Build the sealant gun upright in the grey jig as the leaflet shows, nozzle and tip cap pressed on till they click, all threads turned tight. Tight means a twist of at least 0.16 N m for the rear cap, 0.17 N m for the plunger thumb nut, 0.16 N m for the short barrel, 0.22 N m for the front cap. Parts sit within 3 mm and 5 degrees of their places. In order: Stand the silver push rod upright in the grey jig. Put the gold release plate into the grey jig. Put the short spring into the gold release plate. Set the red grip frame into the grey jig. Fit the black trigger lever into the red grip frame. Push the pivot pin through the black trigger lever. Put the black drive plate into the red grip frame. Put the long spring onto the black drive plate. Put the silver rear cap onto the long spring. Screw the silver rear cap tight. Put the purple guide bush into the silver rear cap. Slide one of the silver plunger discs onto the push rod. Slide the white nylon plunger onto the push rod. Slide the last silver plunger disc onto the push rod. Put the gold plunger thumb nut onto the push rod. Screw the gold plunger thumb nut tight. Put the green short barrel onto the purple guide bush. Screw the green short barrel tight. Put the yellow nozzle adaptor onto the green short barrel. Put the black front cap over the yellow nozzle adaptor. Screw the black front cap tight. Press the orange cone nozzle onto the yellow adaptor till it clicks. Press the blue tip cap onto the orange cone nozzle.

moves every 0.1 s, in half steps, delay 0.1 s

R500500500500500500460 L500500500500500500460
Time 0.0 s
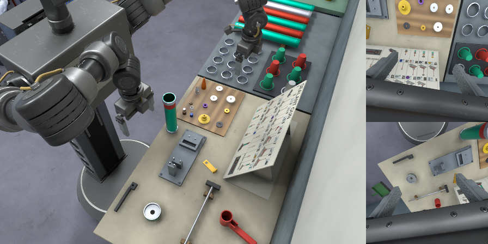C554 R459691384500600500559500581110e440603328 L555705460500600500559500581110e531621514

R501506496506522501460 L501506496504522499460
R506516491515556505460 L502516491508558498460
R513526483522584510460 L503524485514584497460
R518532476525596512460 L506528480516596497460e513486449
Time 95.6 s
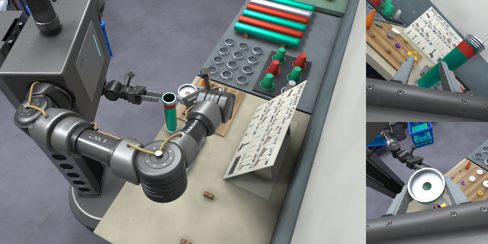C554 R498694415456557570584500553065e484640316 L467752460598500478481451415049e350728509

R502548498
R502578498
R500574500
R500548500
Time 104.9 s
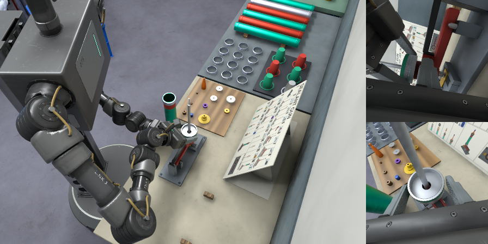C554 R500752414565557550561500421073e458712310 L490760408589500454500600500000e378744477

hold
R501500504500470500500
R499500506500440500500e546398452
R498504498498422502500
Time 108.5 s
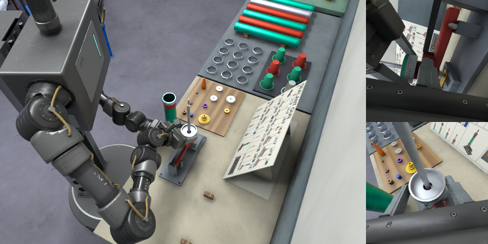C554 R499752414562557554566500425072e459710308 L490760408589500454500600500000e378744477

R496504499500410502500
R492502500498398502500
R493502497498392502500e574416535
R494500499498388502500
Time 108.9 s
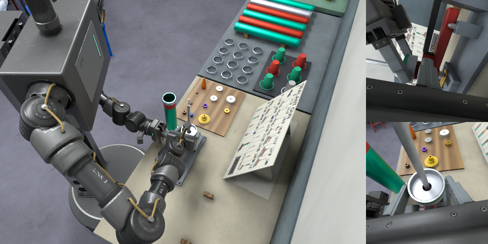C554 R499752415522557579597499474072e468691303 L489760407589500454500600500000e378744477

R496500499498388502500
R495498497498386502500
R495498497500388502500
R498496498500394500488
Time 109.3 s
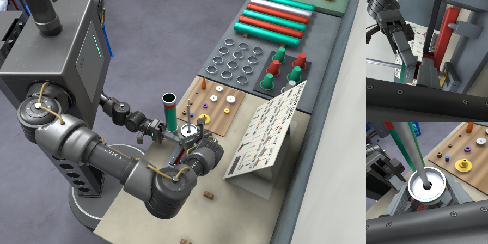C554 R498753414460557571587500549072e487677324 L490760407589500454500600500000e378744477

R502494500500426500500
R502492500498466498500
hold
R499496494500500500500
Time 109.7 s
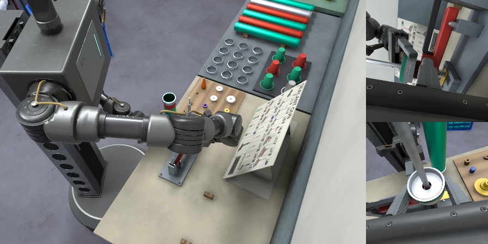C554 R498752414430557542552500586066e496667357 L490760408589500454500600500000e378744477

R498500500500532502500
R501502504498572502500
R502498502500600500500e427566280
R504496497500610500500
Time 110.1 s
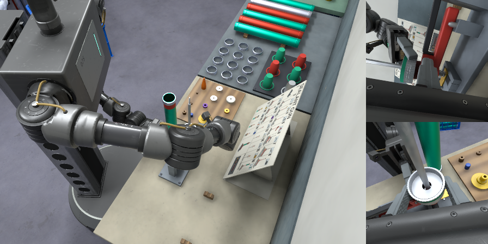C554 R498753415441558556569500573066e494671341 L490760408589500454500600500000e378744477

R504496497500612502500
R505496503500614502500
R505494503502612502500e409568420
R504494499502610502500
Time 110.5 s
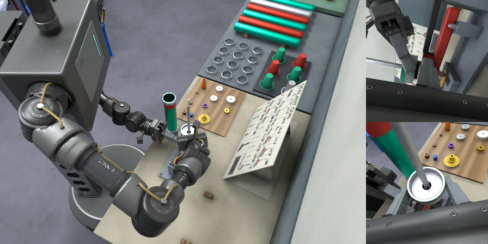C554 R499753415497558581600499505066e474686307 L489760408589500454500600500000e378744477

R503494495504600501500
R504494497502590502500
R502494500502582502510
R500498498500558502507
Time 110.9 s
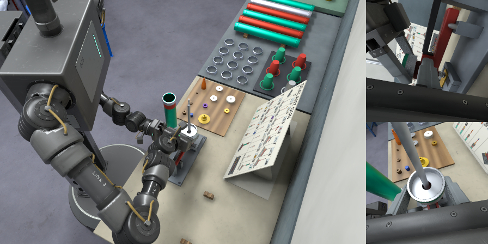C554 R500752414550557565579499439066e461702304 L490760407589500454500600500000e378744477

R497500496500528502500
hold
hold
hold
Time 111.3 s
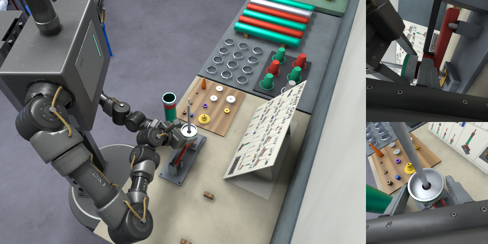C554 R500752414565557550561500421073e456714309 L489760408589500454500600500000e378744477

hold
hold
hold
R501500504500470498500
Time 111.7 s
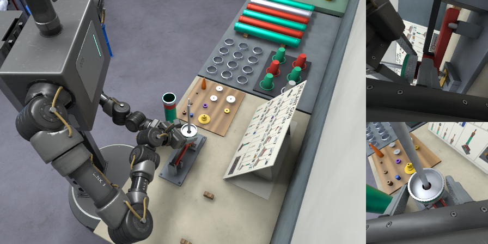C554 R500752414565557550561500421073e456714309 L489760408589500454500600500000e378744477

R499500504500440498500e546402452
R498504498498422502500
R494506499499410504500
R494504499498398502500
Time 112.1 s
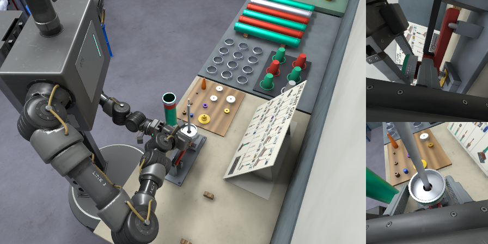C554 R499752415546556568583499445073e462701303 L490760408589500454500600500000e378744477

R493500497498390502500
R493500497498388502500e594422578
R495498497498388502500
R495498497498388502500
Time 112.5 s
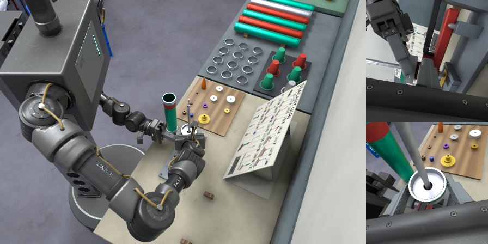C554 R498753415489557581599499514073e476685309 L489760407589500454500600500000e378744477

R495498497500390502500
R499496496500398500487
R504494497498430500500
R504492499498466498500
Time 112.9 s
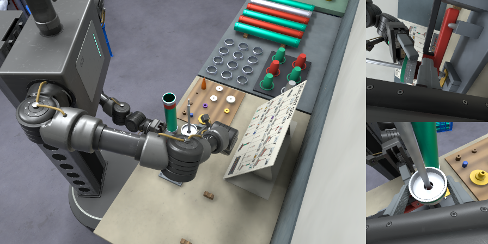C554 R497753414436557552563500578073e495671346 L490760408589500454500600500000e378744477

hold
hold
hold
R500500502500502500500
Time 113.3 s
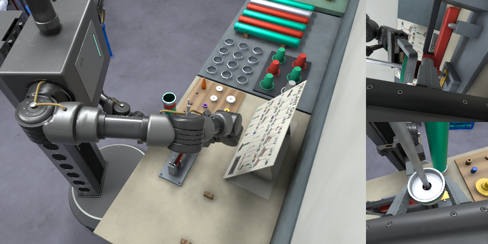C554 R497752413430557542551500586065e496668358 L489760407589500454500600500000e378744477

R498502502500532500500
R498502502500570500500e465540328
R502502498502598500500
R504500497502608502500
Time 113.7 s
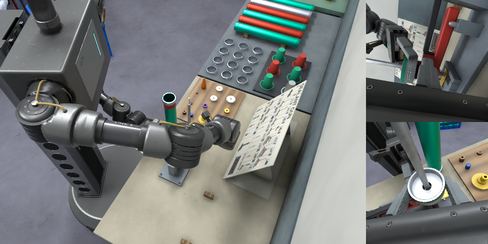C554 R497753415446558561574500567065e490674331 L489760408589500454500600500000e378744477

R504500499500612500500
R504500501500612500500e392572374
R506500499502610502500
R506498499502608502500
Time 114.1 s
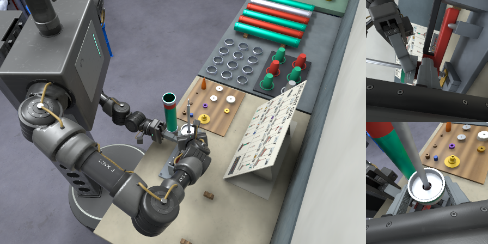C554 R498753415496558581600499506065e474686307 L489760408589500454500600500000e378744477

R504498497500602502500
R502496498502590502500e455588521
R502496498502582500510
R499498496500560502507
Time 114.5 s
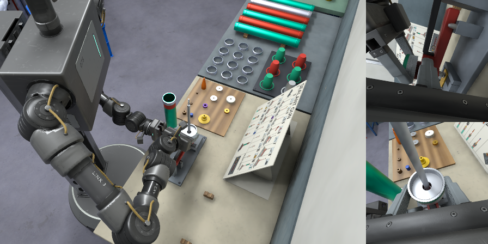C554 R500753414549557566580499440065e461702304 L490760408589500454500600500000e378744477

R497500496500532502500
hold
hold
R500500502500480500500
